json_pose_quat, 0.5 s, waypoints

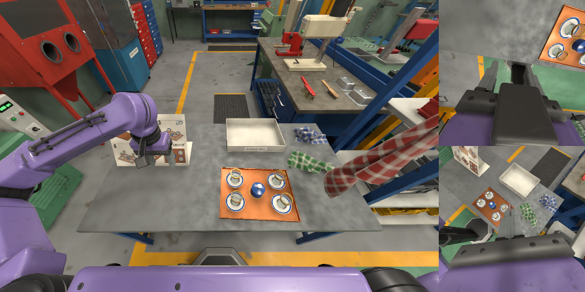R 366 -511 1398, 54 45 -71, 73 -68 12, 2. L 398 190 1132, 0 0 -100, -1 -100 0, 57. Base. Head 0 50. Camera 127 0 1541, 64 0 -77, 0 -100 0
{"right": {"position": [0.366, -0.511, 1.398], "rotation": [0.100, -0.839, -0.390, -0.367], "gripper": 0.002}, "left": {"position": [0.398, 0.190, 1.132], "rotation": [0.000, -1.000, 0.004, 0.001], "gripper": 0.057}, "base": [0.000, 0.000, 0.000], "head": [0.002, 0.872]}

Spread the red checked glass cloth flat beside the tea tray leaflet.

{"right": {"position": [0.366, -0.511, 1.397], "rotation": [0.100, -0.840, -0.389, -0.366]}, "left": {"position": [0.397, 0.190, 1.132]}, "base": [0.000, 0.000, 0.001], "head": [0.007, 0.871]}
